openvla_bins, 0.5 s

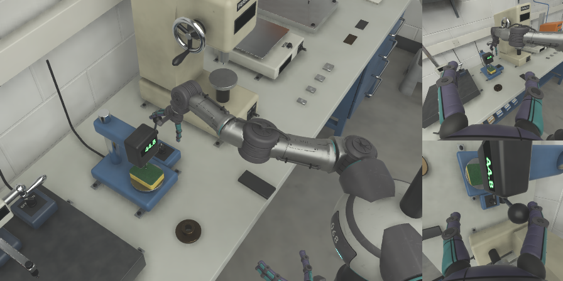R -129 -38 1278, -39 46 80, -73 -68 4, 83, tips 0 -50 96, 8 50 97, -8 51 96. L 133 225 833, -44 -64 63, 86 -11 49, 83, tips 0 50 96, 8 -49 97, -8 -49 97. Camera 1244, 0 -64 -77

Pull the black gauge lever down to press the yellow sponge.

163 164 135 128 129 127 235 128 128 128 128 127 129 128 127 129 128 128 128 128 128 128 255 128 128 128 128 128 128 128 128 128
